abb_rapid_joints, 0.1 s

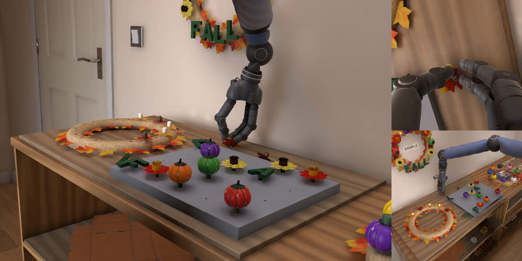R joints 89 28 -110 53 -67 27 157, 987 -288 51, -4 28 -96, 78 -60 -20, 9, tips 0 -17 176, 15 15 178, -15 14 178. Torso joints 752. Camera -162 -802 372, 85 47 -24, 49 -87 3
MoveAbsJ [89.2,28.2,-110.1,52.6,-67.0,26.6,156.8], vmax, fine, tool0;
g_MoveTo 8.9;
Set_thumb [0.0,-16.6,176.2];
Set_index [15.2,14.9,177.8];
Set_middle [-15.2,14.5,178.2];
Set_torso [752.2];

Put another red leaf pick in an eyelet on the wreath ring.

MoveAbsJ [89.3,28.2,-110.1,52.6,-67.1,26.6,156.8], vmax, fine, tool0;
g_MoveTo 0.0;
Set_thumb [0.0,-12.2,175.0];
Set_index [15.2,10.9,176.3];
Set_middle [-15.2,10.3,177.0];
